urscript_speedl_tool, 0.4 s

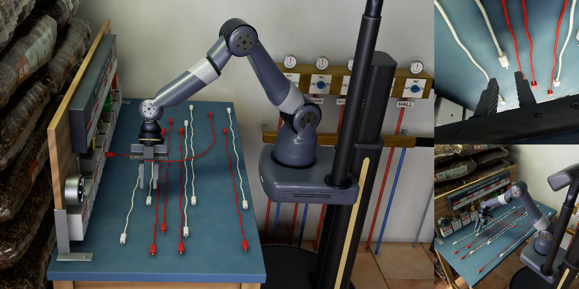R -150 839 1295, 3 87 -50, 100 -1 4, 28. Base. Camera 900, 3 47 88, 100 -6 0

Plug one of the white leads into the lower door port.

speedl(in_tool([0.044, 0.003, 0.082, 0.02, -0.02, -0.01]), a=5)
rq_move(207)
set_base([0.000, 0.000, 0.000])
